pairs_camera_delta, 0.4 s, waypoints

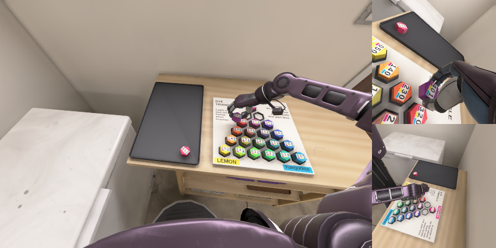R 215 -35 587, 0 58 82, -96 -24 17, 31, tips 13 18 104, 19 61 105, 5 61 105, -8 35 48, -18 34 44. Base. Camera 1387, 0 -57 -82

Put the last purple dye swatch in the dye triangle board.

position x=+98 y=-25 z=+23 rotation rx=+0.4 ry=-4.6 rz=-7.0 grip=-14 thumb thumb_x=+0 thumb_y=+13 thumb_z=-3 index index_x=-1 index_y=-7 index_z=-1 middle middle_x=+0 middle_y=-5 middle_z=-1 ring ring_x=+0 ring_y=+1 ring_z=-1 little little_x=+0 little_y=+0 little_z=+0 | base forward=+0 left=+0 turn_left=-0.1
